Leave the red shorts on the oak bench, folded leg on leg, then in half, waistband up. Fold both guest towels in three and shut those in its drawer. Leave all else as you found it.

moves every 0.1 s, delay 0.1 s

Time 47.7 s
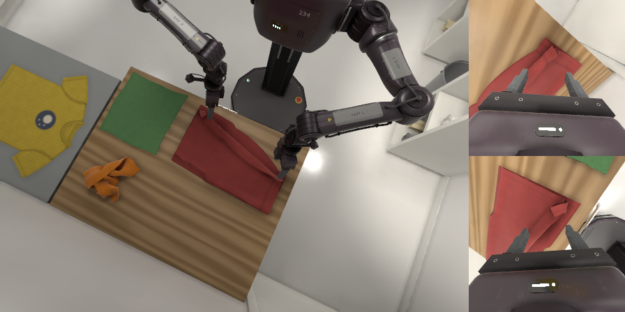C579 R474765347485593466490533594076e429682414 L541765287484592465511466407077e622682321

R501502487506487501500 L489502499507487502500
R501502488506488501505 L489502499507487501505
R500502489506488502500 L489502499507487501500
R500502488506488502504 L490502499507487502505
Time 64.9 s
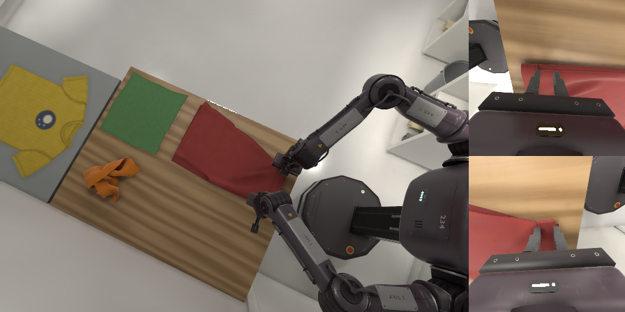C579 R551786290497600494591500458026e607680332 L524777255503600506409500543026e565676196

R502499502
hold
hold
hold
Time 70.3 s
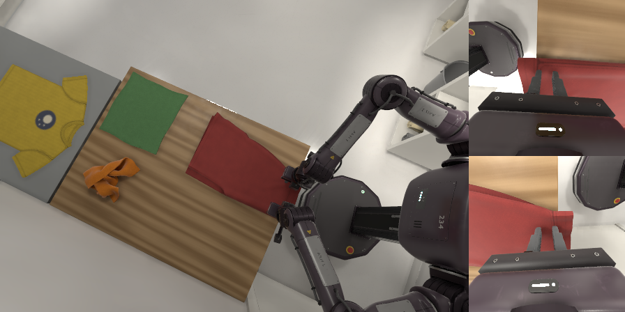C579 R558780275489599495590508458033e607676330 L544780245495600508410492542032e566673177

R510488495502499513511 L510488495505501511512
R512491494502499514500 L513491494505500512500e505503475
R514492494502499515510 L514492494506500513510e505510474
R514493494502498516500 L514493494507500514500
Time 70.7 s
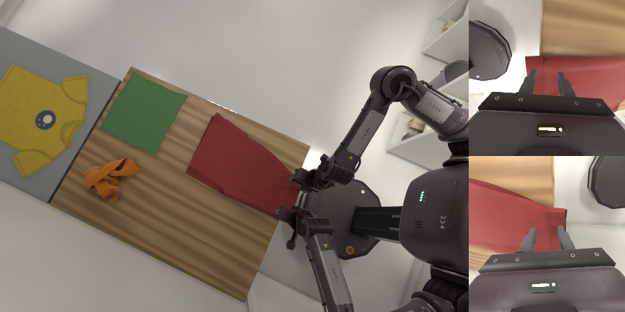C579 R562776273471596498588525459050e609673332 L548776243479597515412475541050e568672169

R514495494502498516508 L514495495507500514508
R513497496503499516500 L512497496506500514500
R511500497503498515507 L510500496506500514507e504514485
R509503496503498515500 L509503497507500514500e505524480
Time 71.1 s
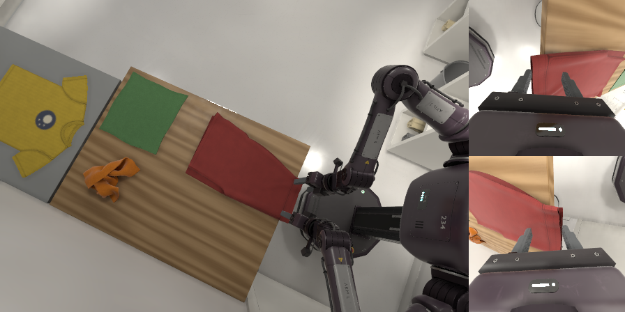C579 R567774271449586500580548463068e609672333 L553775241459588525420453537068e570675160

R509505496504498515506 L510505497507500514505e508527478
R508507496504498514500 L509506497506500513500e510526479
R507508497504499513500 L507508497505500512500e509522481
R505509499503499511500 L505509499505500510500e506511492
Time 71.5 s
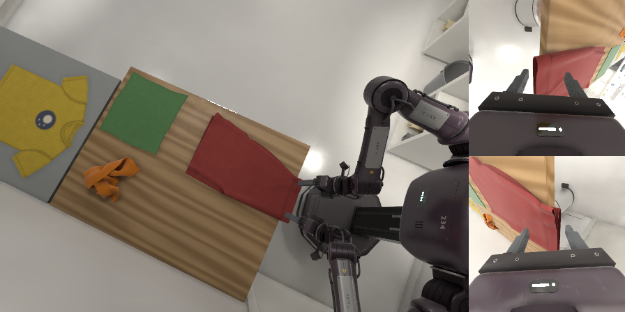C579 R570777269432573503568566468075e605676326 L557777239443575533432434532074e574685150

R503509500503498510500 L503509500504500509500
R502509501502499509500 L501509501504501509500e494507513
R501514502502499508500 L498513502504501508503e496524509
R499520501503499508500 L496519501504500508500e497536512
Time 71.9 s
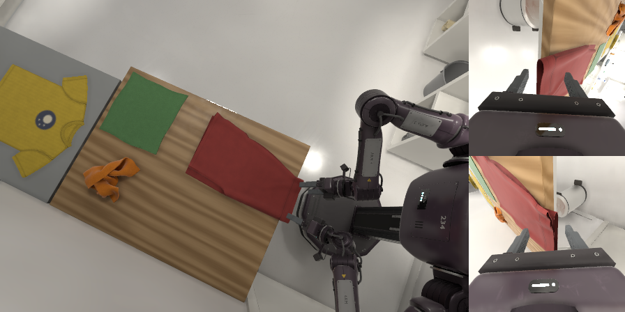C579 R571783269421561504558577473075e601687318 L557783239433564537442423527074e573693152

R495518502503499507500 L494518502503500507500e499535511
R491509505501499504500 L491509505502500505500e503525503
R488502506500500502500 L488501508502500503500e505514496
R489500506 L488499507501500502500e505507494
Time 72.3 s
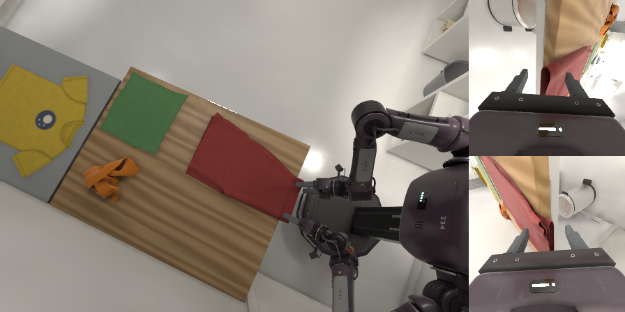C579 R567788270416555505552582475075e599689312 L554788240429558539447419525077e574703154

R492499505 L492499505e504504495
hold
L501500501
L501499501
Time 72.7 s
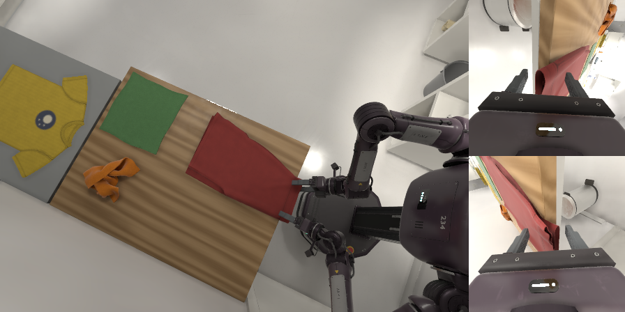C579 R564788272416555505552582475075e599684308 L550788241428557539448418524077e575705152

hold
R501499501501500500487 L501499501500500500485
R500499501 L500499501e503503496
Le504504495
hold
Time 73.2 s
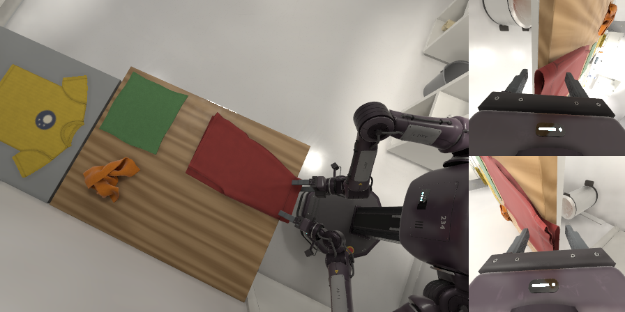C579 R564788272417555505552582476075e599684308 L550788242428557539448418524077e575705152

hold
R501500501499500500487 L502500501500500500486
hold
R501499500
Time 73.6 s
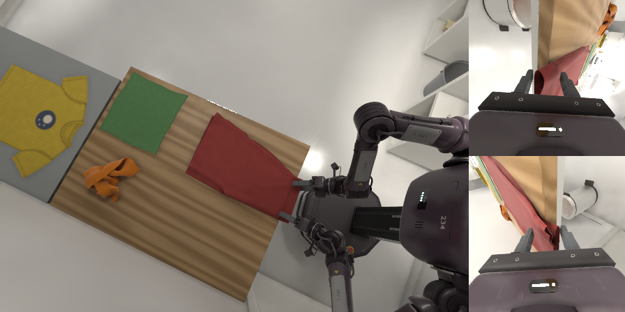C579 R564788272417555505552582475049e599683308 L550788242428558539448418524048e576706151

L501499500
hold
hold
R502499501500500501488 L502499501500500500488
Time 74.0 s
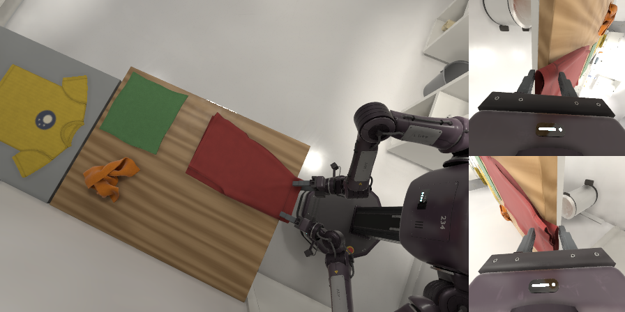C579 R564788272417555505552582475049e599683308 L550788242428558539448418524048e576706151

hold
hold
hold
hold
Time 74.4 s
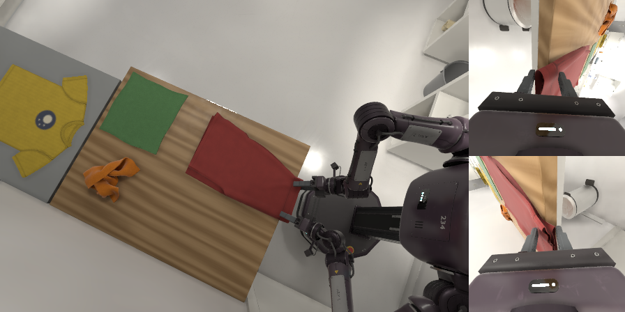C579 R564788272416554505552582475037e599683308 L550788242428558539448418524041e576706151

hold
R501499500500500500490 L501499500500500501490
hold
hold
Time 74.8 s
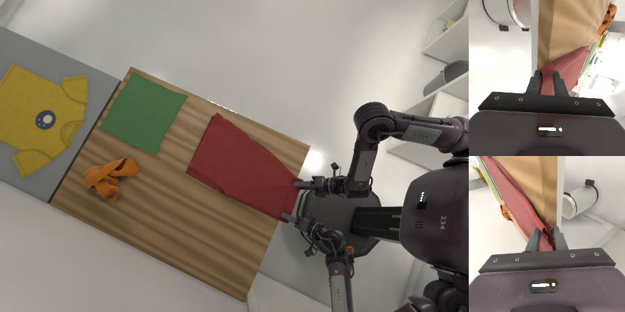C579 R564788272416555505552582475027e599683308 L550788242428557539448418524026e576706151

R501500500500500500497
hold
hold
R502499500500500500492 L502500501500500500490
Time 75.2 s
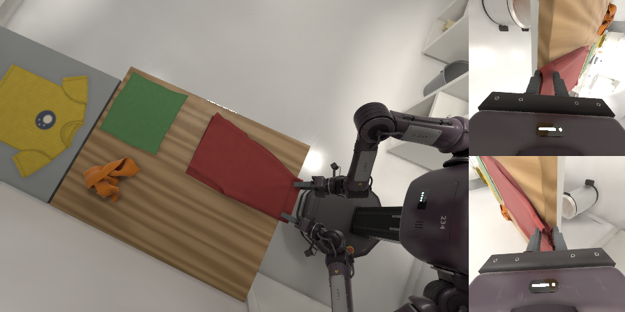C579 R564788272416555505552582476024e599683308 L550788242428557539448418524026e576706151

hold
L501499500
L501499500
hold
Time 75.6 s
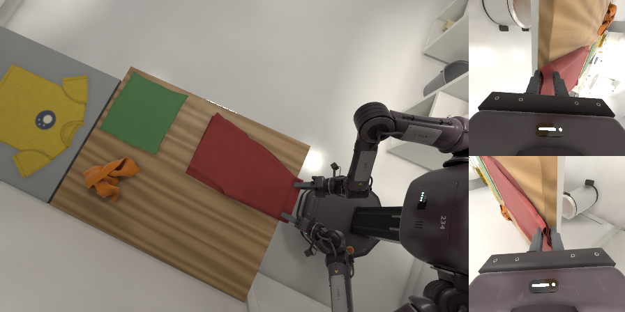C579 R564788272416555505552582476016e599683308 L550788242428557539448418524025e576706151

hold
R501499501500500500492 L502499500500500500492
R501499501500500500492 L502499500500500500492
R502500500500500500492
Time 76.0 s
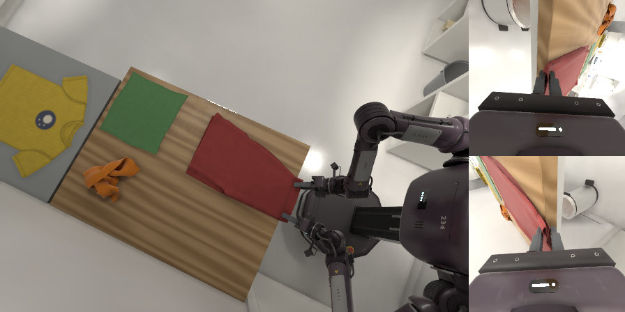C579 R564788272416555505552582476016e599683308 L550788242428557539448418524008e576706151

R502500500
hold
hold
hold
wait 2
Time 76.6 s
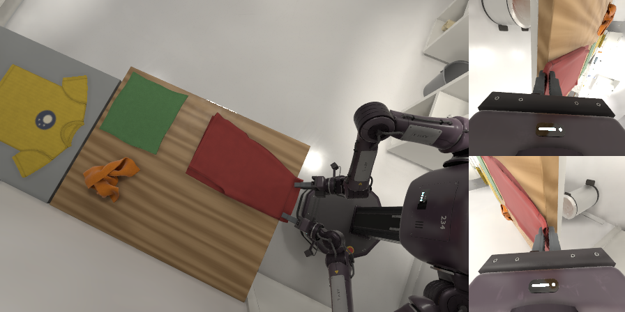C579 R564788272416554505552582476008e599684308 L550788242428557539448418524008e576706151

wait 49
R499496501499500499500 L499495502499500499500e505500492
R496490503499500497500 L496489503499500497500e510499484
R492483505498500496500e506470509 L492483505498500496500e511495482
R489479506498500495500e510469523 L489479507498500495495e508492485
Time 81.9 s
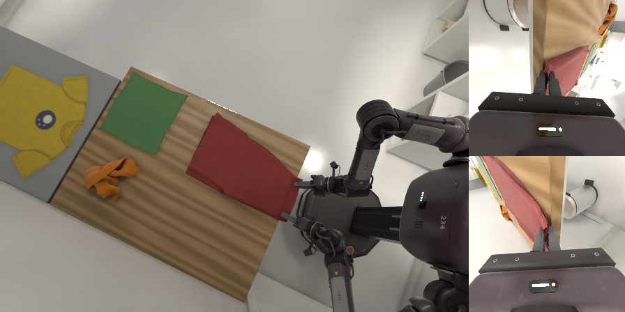C579 R562785273418557505554580475007e599679308 L548785243430559539446420525007e578706148

R487478507497500493500e513473529 L487478508497500494500
R486479508497500493500e516478533 L486480508496500493500
R485481508497500493500e517487536 L485482507496500492500
R484481508496500492500e518495537 L484483506496500492500
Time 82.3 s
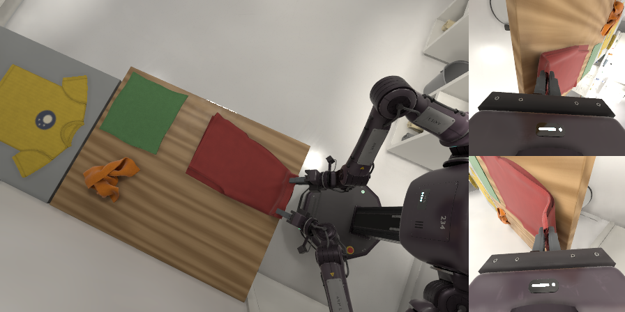C579 R555775276425566502563573471007e607667324 L541775247436568536438427529005e579703145

R483481508496501492500e518501535 L484482507496500492500
R483481509497501492500e516506530 L484482508495500491500
R484481509497501492500e513501521 L484481508495500491500
R484481509497500492500 L484481507496500492500
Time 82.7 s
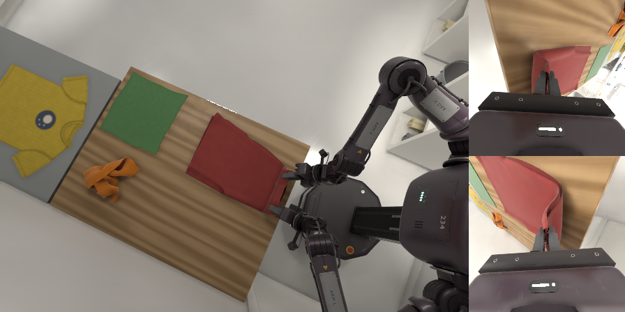C579 R547767280434575499571562467007e614667337 L533767250446578531429437533005e574700153

R483480508497500492500 L484481507496500492500
R484480508497501492500 L484481508496500492500e487483525
R484480508498501492500 L484480508496500492500e488481525
R484482509498501491500 L484480508496500492500
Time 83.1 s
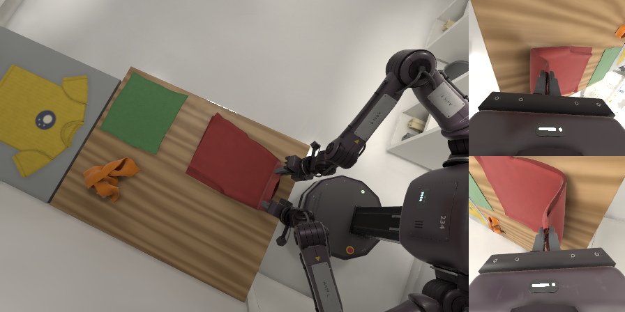C579 R540760283442582497577553464007e617664339 L526760253454585527423447536005e570695160

R483481508497501491500 L484481509496500492500
R483482508497501491500 L483482509496500492500e491483529
R483482508498501491500 L483483508496500492500e493474531
R484482508498501491500 L484482508496500492500e495470533
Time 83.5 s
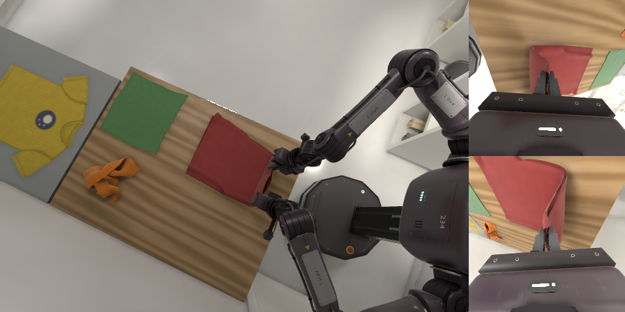C579 R532752287454589494583540461007e616661337 L518752257466591522417460538005e566688170

R486483507497501492500 L485483507496500492500e497474535
R487484507498500493500 L487485506496500493500e499479534
R491490506499500495500 L491489504497500495500e501485526
R493492503499500497500 L494491503498500497500e501490522
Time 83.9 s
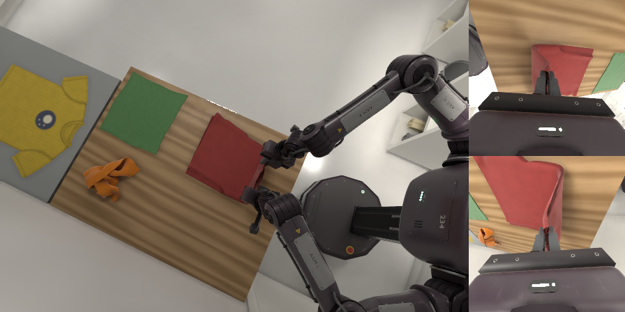C579 R525745290465593491587529460007e614659332 L511745260477596517413472541005e565677183

R498496501500500498500 L498495501e501494513
L500498500
R501498500500500500500
R501499500
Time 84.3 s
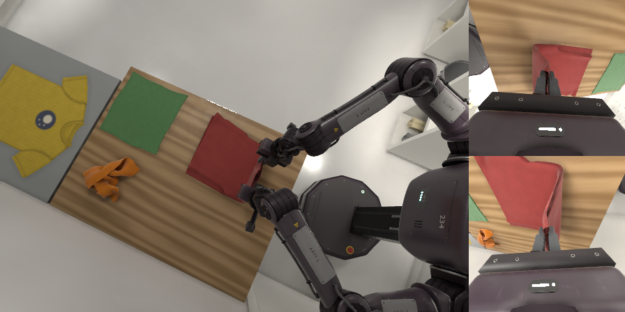C579 R524744291468594491588526459007e613659330 L510744261478596515413474541005e565673188

hold
L502499500500500499500
hold
hold
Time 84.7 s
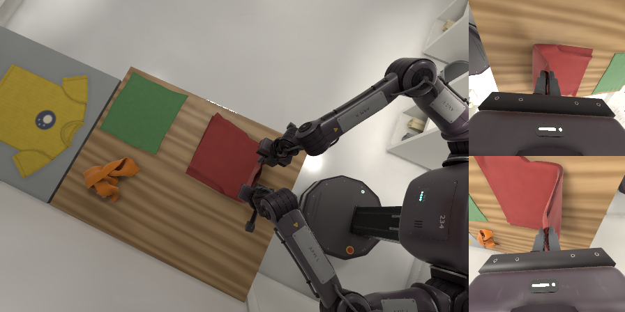C579 R524744291468594490588526459007e613659330 L510744261479597516412474541005e565673188

hold
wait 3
R497497502 L497498502
R492496504 L492496504e501496517
R488495506499500499500 L488495506500500499500e503492523
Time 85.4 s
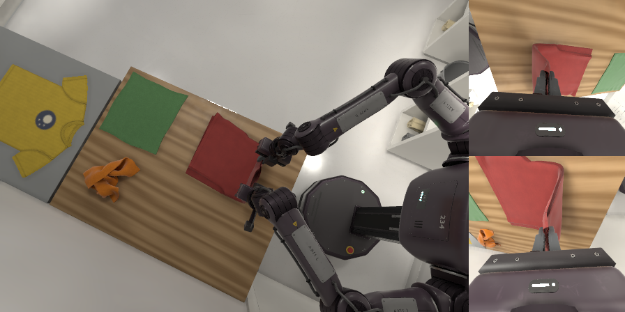C579 R522743291468594490588526460007e612659330 L508743261479597516412474541005e565673189

R486494507 L486494507e504492528
R488495507 L488495506499500500500e505495525
R493496505 L493496503499500500500e503499522
R498497502500500500500 L498497501e502501513
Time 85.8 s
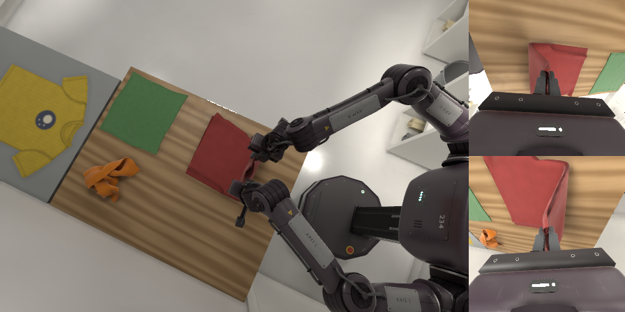C579 R516742295469594489588525459007e610660325 L502742264480597515412476541005e567669199

hold
L502499498
hold
hold
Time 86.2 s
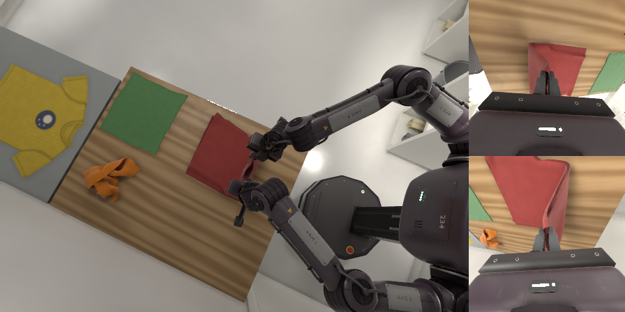C579 R516741295469594489588525459007e609660325 L502741264480597515412476541005e567669200

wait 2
R503499499 L504499499 B501500500
R504499498 L505499498 B502500500
R504499498 L504499498 B503499500
R505500498 L505500498 B504499500
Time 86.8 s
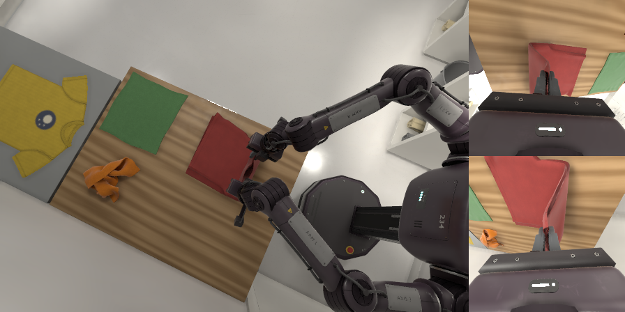C579 R516741294469594489588525459007e609660325 L502741264480597515412476541005e567669199

R506499499 L506500498 B505499501
R506499498 L507499497 B505499501
R507499497 L507499496 B505498500
R508499497 L508499496 B506498500
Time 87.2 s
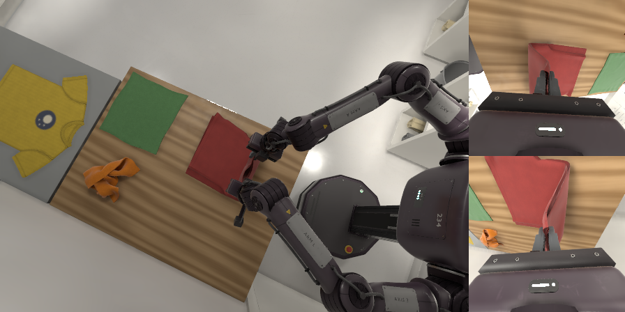C579 R516741294469594489588525459007e608660327 L502741264480597515412476541005e565668198

R508499498500501500500 L509499497 B507498501
R509499497 L509499496 B508498501
R509499496 L509500496 B509498501
R510499495 L510499496 B510498501
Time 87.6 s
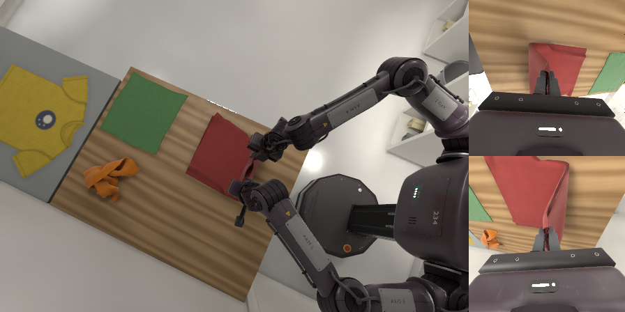C579 R516741295469594490588525459007e607659331 L502741264480597515412476541005e562668196

R511500495 L511499495 B510498501
R511499496 L511499495 B510498500
R512499495 L512499495500501500500 B511497500
R513499495e502497500 L513499495 B512497501
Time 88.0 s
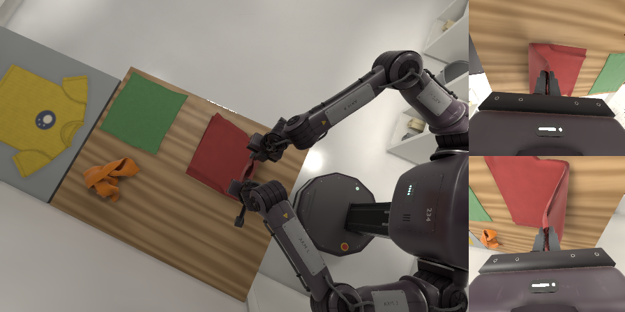C579 R516741294469594490588525459007e603658336 L502741264480597515412476541005e557668192

R513499495 L512499495 B512497502
R513499494 L513499494 B512497501
R514500494 L514499493500500499500 B513497501
R514499494 L514499494 B514497501
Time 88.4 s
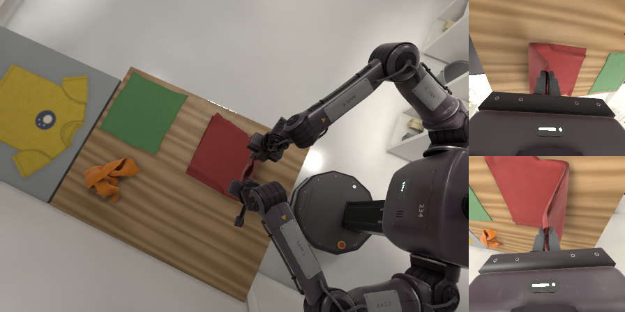C579 R516741294469594490588525459007e600657341 L502741264480597515412475541005e553668190

R514499494500501499500 L514500494 B514497501
R514500494 L515500493 B514496501
R515499493 L515499493500501500500e502497491 B515496501
R516498493 L515499494 B516497501
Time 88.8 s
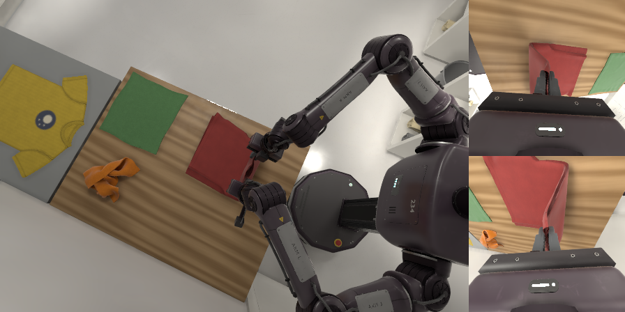C579 R516742294470595490588524459007e597656344 L502741264481597515412476541005e549668188

R516499494 L516499494 B516497501
R515500493 L515499492 B516496502
R516499493 L516499493 B516496502
R517499493 L517499493 B516496501
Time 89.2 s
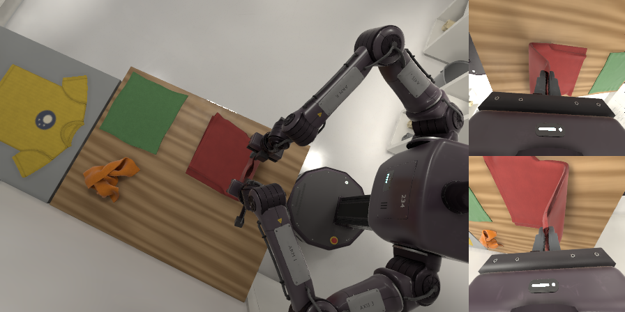C579 R516741294469595490588524459007e592655350 L502741264480597515412476541005e544667186

R517499493 L517499493 B516496501
R517500493500501500500e502497500 L516499493 B516496501
R517500493 L516499493 B517496501
R516499493 L517499493 B517496502
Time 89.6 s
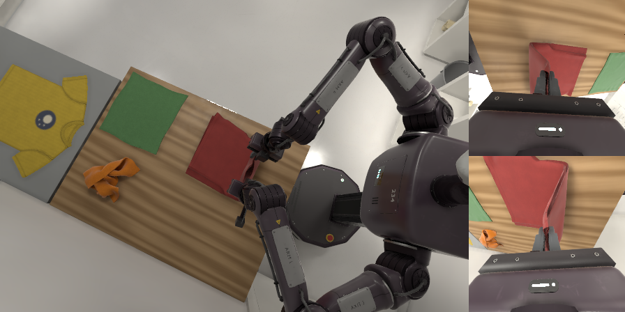C579 R517741294469595490588524459007e587654354 L503741264480597515412476541005e539668184

R516499493 L516500493500501500500 B517496502
R517499493 L516500493 B516496501
R517499492 L517499493 B516496501
R517499492 L517499493 B517496501
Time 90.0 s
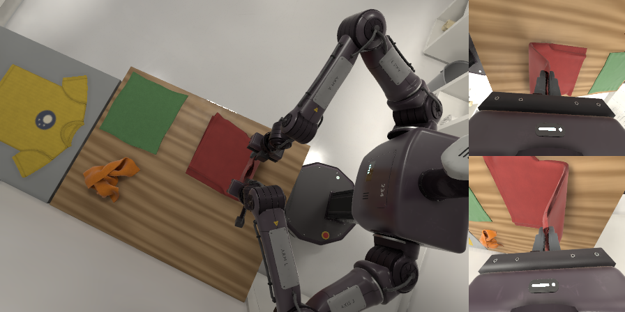C579 R517741294469595490588524459007e581654359 L502741264480597515412475541005e535668183

R517499493 L516499493 B517496502
R515500494500501500500 L515500493e503499495 B516496502
R516500493 L516499493499501499500e503499493 B516496501
R517499493 L517499493e503499494 B516496501
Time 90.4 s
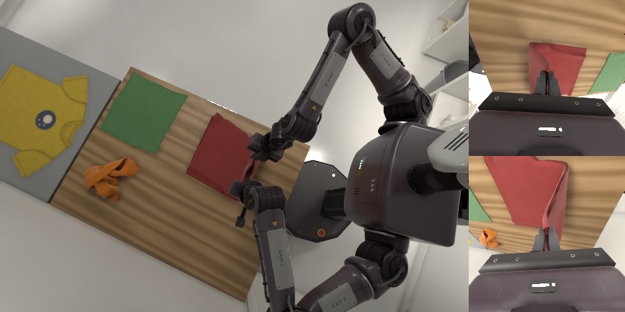C579 R517742294469595490588524459007e572653363 L503742264480597515412476541005e529668182

R516499493 L516499494 B516497501
R515499493e501496497 L515499494 B515497501
R515499493 L514499493 B515496501
R515499494 L515499493 B515496502
